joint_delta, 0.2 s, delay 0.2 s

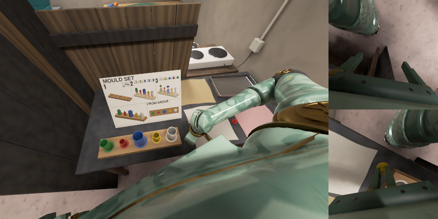R joints 56 66 -104 138 65 -85 85, 223 -249 63, 0 1 -100, -38 93 1, 14. L joints -31 6 19 141 145 136 121, 171 327 65, 0 0 -100, 1 100 0, 110. Torso joints 382. Base. Head -28 55. Camera 114 -33 627, 50 -26 -82, -46 -89 0

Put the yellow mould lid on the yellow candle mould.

R603472554542690392594486 L500500500499500500500500 B500500500
